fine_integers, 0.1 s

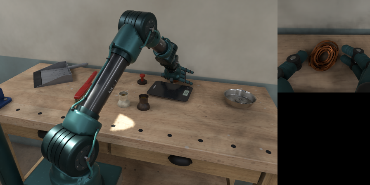R 796 -234 18, 71 -10 -70, -2 -99 11, 63, tips 0 -41 139, 35 101 130, 12 40 142, -12 40 142, -35 100 131. Camera -395 -315 562, 85 22 -48, 25 -97 0
79563,-23382,1834,27982,314,11615,6296,0,-4075,13912,3455,10122,13049,1152,4048,14225,-1151,4035,14183,-3454,10046,13118

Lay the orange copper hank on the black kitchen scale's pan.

79726,-23595,337,27844,309,11345,4782,0,-3275,12812,3454,10299,12950,1151,3048,13025,-1151,3035,13083,-3454,10302,12948
